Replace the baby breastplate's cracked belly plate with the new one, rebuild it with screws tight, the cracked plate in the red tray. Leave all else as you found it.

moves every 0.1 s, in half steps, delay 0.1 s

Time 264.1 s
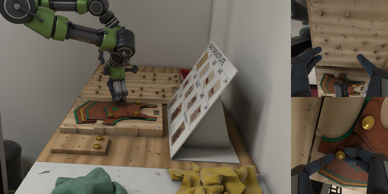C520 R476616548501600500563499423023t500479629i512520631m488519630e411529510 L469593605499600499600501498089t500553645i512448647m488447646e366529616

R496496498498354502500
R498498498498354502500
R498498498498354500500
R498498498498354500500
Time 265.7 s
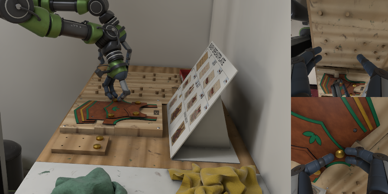C520 R476615547499600500421499561023t500479629i512520631m488519630e396531508 L469593605499600499600501498089t500553645i512448647m488447646e366529616

R498504500502372498500
R500504500502390498500
R500502500502426496500
hold
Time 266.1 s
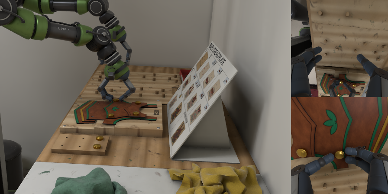C520 R476616547499600499400499494023t500479629i512520631m488519630e390531503 L469593605499600499600501498089t500553645i512448647m488447647e366529616

R498500500502488498500
hold
R498500498
hold
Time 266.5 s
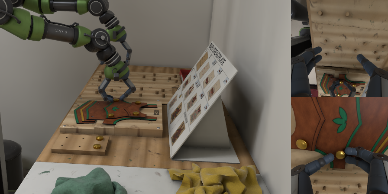C520 R476616547500600500401500484023t500479629i512520631m488519630e389531503 L469593605499600499600501498089t500553645i512448647m488447647e366529616

Ri500499500
Rt500504501i500495500m500496501
R496498498500502502500
R496498498500504502500t500505500i500495499m500495500
R496498498500508500500t500505500i500495500m500495500
